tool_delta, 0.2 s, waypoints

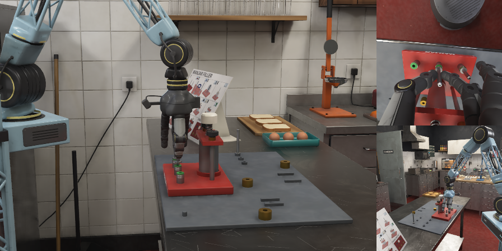R -30 352 1384, 0 100 0, -15 1 99, 5, tips 0 -15 176, 30 95 176, 0 13 178, -30 94 176. Base. Camera 465, 0 20 98, 100 0 0

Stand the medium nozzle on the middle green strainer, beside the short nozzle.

R501499508500500500495t500508496i500500500m500485494r500500500 B500500500
